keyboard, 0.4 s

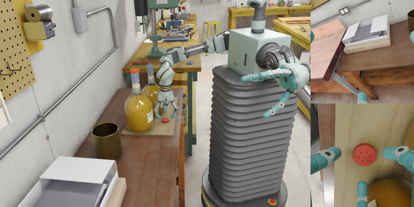R 16 683 1232, -4 100 1, -88 -4 47, 69, tips 0 -43 146, 37 21 146, -37 21 146. L 295 324 705, -96 25 -15, -18 -7 98, 142, tips 0 82 147, 71 -41 147, -71 -41 147. Base. Camera 740, -3 45 90, 100 6 0

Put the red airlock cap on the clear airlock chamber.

R> f3
